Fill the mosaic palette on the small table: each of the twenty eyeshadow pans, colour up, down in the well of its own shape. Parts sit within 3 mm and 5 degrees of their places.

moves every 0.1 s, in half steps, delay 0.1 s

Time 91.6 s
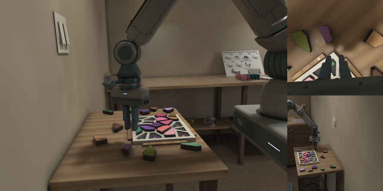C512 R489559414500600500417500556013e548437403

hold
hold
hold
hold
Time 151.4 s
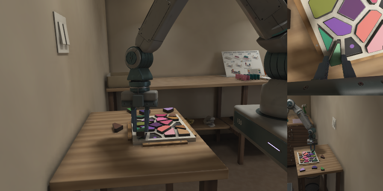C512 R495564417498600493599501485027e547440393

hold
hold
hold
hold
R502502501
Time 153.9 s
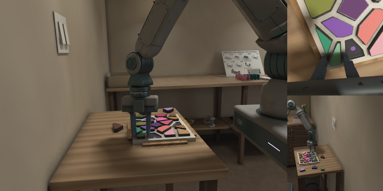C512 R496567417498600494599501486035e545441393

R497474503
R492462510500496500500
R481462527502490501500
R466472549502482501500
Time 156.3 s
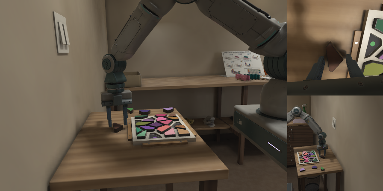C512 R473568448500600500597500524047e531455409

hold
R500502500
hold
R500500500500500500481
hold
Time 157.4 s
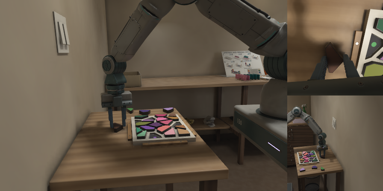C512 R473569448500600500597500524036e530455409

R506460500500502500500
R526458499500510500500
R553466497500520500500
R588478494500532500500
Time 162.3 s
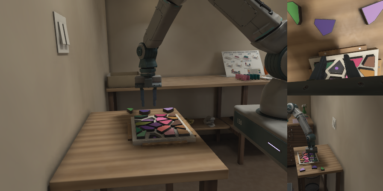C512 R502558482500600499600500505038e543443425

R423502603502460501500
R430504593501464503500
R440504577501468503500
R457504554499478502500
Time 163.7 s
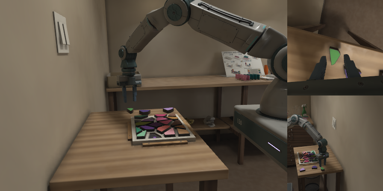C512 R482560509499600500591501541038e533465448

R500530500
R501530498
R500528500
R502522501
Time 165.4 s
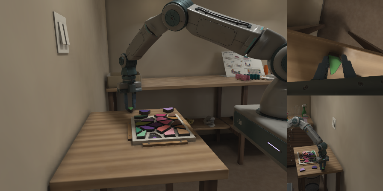C512 R482567509499600500591501541028e531469449

R506458479500504500500e505470472
R510464457500510500500e505458455
R516478427501516498500e508450441
R523490402501520498500e513444428
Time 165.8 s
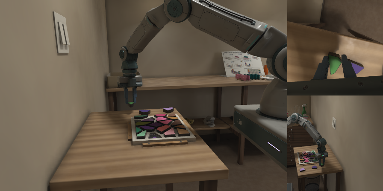C512 R483559503499600500593501536028e533462444

R529496382501524498500
R530498374500526500500
R528500378500526500500
R525504392499522497500
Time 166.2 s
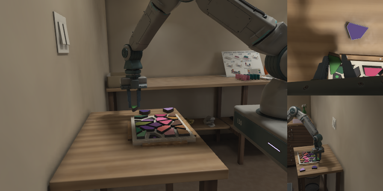C512 R489559477499600500598501519028e536450427

R520512416499518497500
R514522443500512500500
R507524471500506500500
R502520488
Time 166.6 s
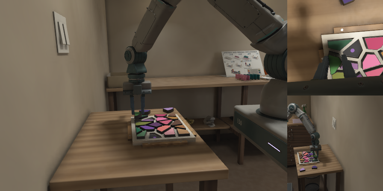C512 R492562461499600500600501507028e539445415

R501512498
hold
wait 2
R500502500
R497502501
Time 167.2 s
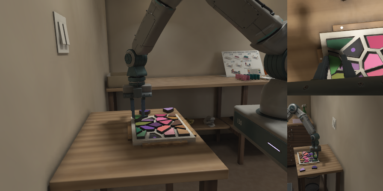C512 R493564461500600500600500507028e538446415

R497504501
hold
R500504500
R502506501
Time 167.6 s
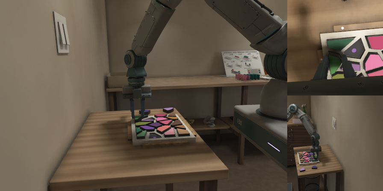C512 R492565461500600500600500507028e538447415

R500508500
R500508500
R500508500
R500508500
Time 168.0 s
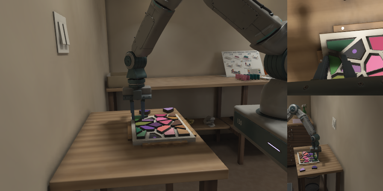C512 R492566461500600500600500507028e537447416

R500506500
hold
R500500500
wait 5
R500500500500500500510
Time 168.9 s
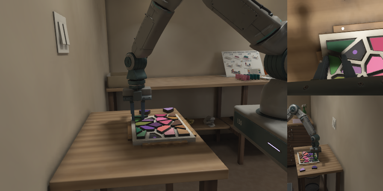C512 R492567461500600500600500507028e537448416

R500500500500500500504
hold
hold
hold
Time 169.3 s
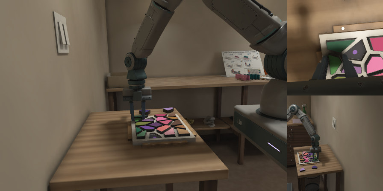C512 R492567461500600500600500507032e537448416

R500494500
R500486500
R502472505500498500500
R504462512500496500500
R508464535500488500500
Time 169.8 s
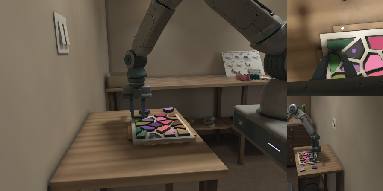C512 R492564461500600500600500508032e538446415

R513474561500478500500
R519486589500468500500
R524496608500462500500
R526502611500460500500
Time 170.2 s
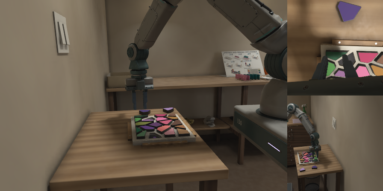C512 R495558473500600500597500523032e541444423

R521504600499462502500
R516504575499472502500
R511504549500482500500
R505502526
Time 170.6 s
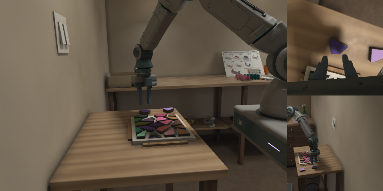C512 R500559494499600500588501547032e542448438

hold
R502500501500500500500
hold
R500502500500500500527
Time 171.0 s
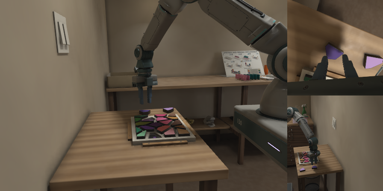C512 R501559497500600500586501551032e542449440

R500506500
R498514499
R498524499
R500530500
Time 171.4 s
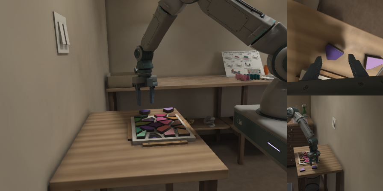C512 R501561497500600500586501551059e542449441

R500530500
R501528498
R500522500
R500516500
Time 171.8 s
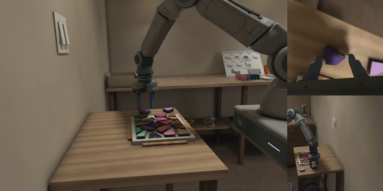C512 R501567497500600500586500551059e540452442

hold
hold
R500500500
hold
R500500500500500500482
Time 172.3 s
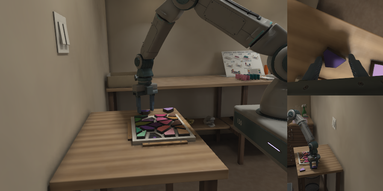C512 R501569497500600500586500551059e539453443

hold
hold
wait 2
R500494500
R500486500
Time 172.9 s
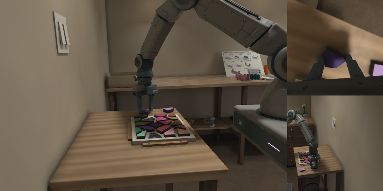C512 R501569497500600500586500551048e539454443

R501472498500498500500
R500458494500494500500
R502456477500482500500
R507466455500466500500
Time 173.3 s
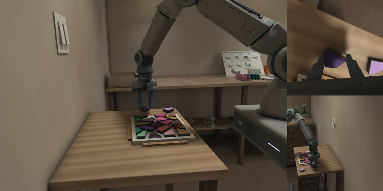C512 R501564497499600500585501553048e541450441

R511480427500446500500
R515492405500428500500
R516500399500422500500
R514506404500426500500
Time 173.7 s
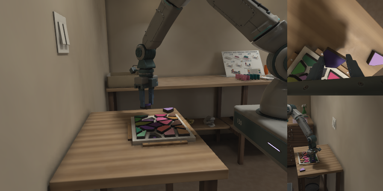C512 R503559482499600500559501580048e547442435

R511514427500444500500
R507522454500464500500
R502524477500482500500
R501518492498494499500
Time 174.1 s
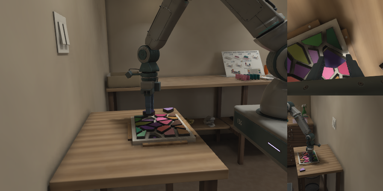C512 R505562466499600500521500598048e551437431

R499510497
R500504500500500500500
hold
hold
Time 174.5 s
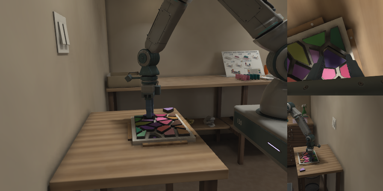C512 R505565465500600500518500598048e549439432

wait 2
R499502502
R499504502
R500508500
R500510500
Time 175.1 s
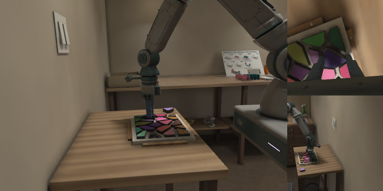C512 R505565466500600500518500598048e549439432

R500510500
R499508502
R500506500
R500504500
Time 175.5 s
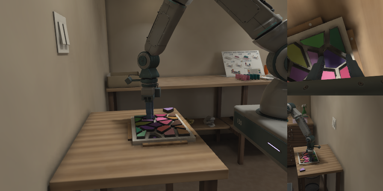C512 R505567466500600500518500598048e548440433

R500500500
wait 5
R500500500500500500510
hold
hold
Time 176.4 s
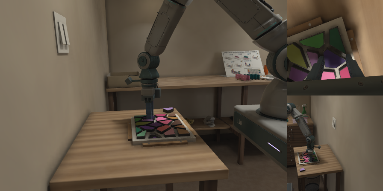C512 R505567466500600500518500598057e548440433

R501496496
R501488496
R504474501500502500493
R506462511500508500500
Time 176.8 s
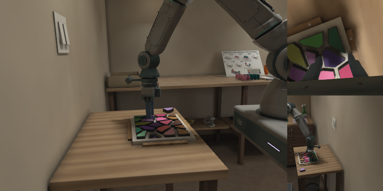C512 R505566466500600500518500598057e549439432

R521462534500524500500
R536472561500542500500
R555486590500560500500
R570494613500578500500
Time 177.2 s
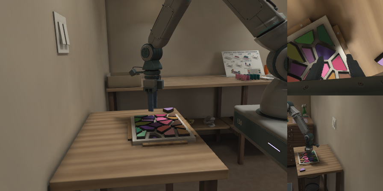C512 R509559472500600500534500594050e553436433

R573500616498580499500
R566506607498574499500
R552506582501558498500
R535504552501538498500
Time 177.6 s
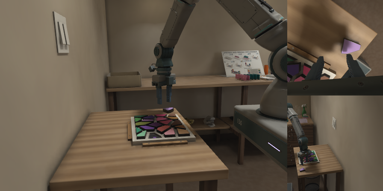C512 R524559496499600499579501561050e555438442

R517502528502518501500
R505502510502506501500
hold
hold
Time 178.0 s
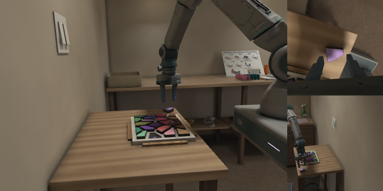C512 R529559503499600500589501545050e554440446

R500502500500500500508
R500508500
R500516500
R501524498
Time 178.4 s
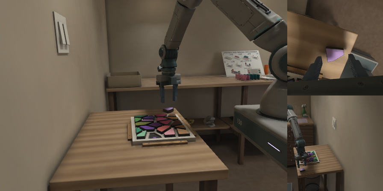C512 R529560503499600500589500545058e554440446

R501530498
R500530500
R500528500
R500520500
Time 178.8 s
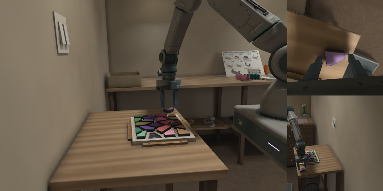C512 R529566503500600500589500545058e552443448

R500512500
R500506500
hold
hold
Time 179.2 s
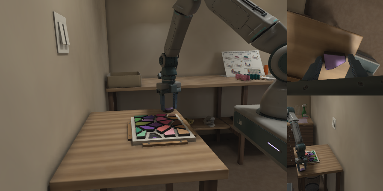C512 R529569503500600500589500545058e551445450

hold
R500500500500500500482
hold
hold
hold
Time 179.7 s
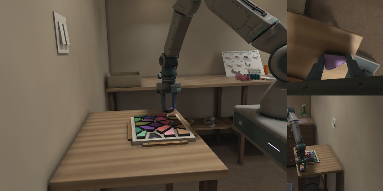C512 R529569503500600500589500545048e551445450

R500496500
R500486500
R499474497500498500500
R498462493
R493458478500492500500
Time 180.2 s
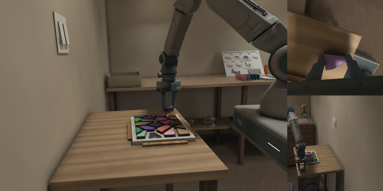C512 R529566503500600500589500546048e552443448

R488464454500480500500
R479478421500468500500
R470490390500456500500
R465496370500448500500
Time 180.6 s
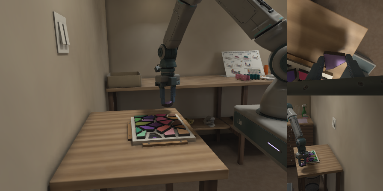C512 R526559493499600500582501557049e556437441

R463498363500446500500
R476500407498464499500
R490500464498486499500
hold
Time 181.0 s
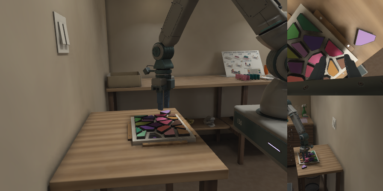C512 R519559468499600500557500582040e558432429

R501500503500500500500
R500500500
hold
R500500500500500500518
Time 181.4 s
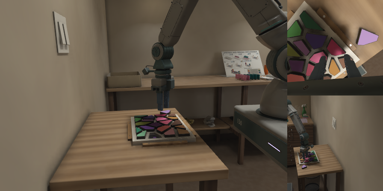C512 R519559468499600500556500583040e558432429

R502500507500502500500
R505500519500506500500
R509500542500512500500
R515500566500518500500
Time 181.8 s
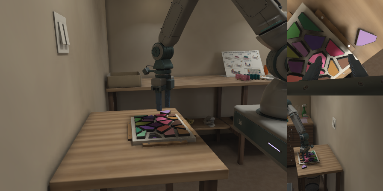C512 R519559470500600500558500582058e558432430

R518500580500524500500
R519502583500526500500
R514502568500520500500
R510502545500514500500
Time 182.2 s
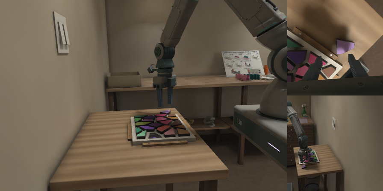C512 R523559485499600500570500571058e557435437

R506500524
hold
R499500502
hold
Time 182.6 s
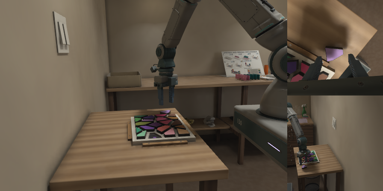C512 R525559492499600500575500566058e556437441

hold
R500506500
R500514500
R500522500
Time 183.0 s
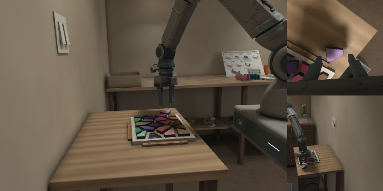C512 R524560492499600500575500567058e556437441

R498528499
R498530499
R500528500
R500522500
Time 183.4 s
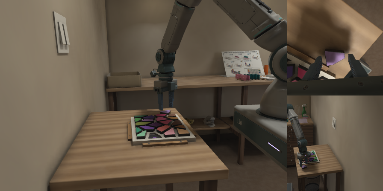C512 R524566492500600500575500567058e553440444

R501518498
R500510500
hold
hold
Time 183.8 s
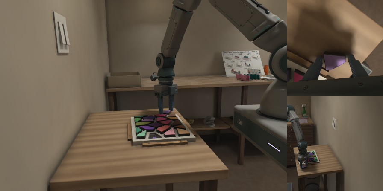C512 R524569491500600500575500567058e552442445

R500500500500500500482
hold
hold
hold
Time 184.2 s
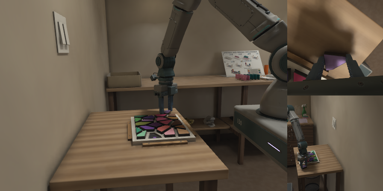C512 R524569492500600500575500567048e552442445

hold
R500494500
R500486500
R499472497
R498460495500498500500
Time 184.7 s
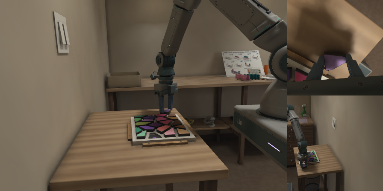C512 R524567492500600500575500567048e552441444

R495458479500492500500
R491466458500484500500
R483478429500474500500
R475490404500466500500
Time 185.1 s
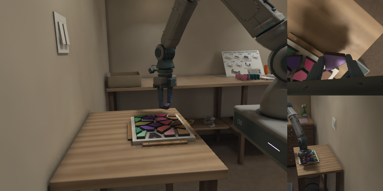C512 R523559485499600500569500573048e556436439

R471498388500460500500
R469500381501456498500
R468500378498456499500
R470500379498456499500
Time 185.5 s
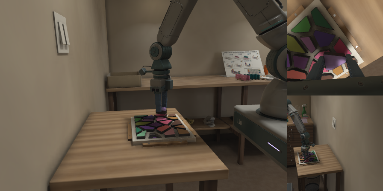C512 R516559461500600501544500590048e558432428

R470500379500456500500
R469500376500456500500
R471502386500458500500
R475504400498462499500
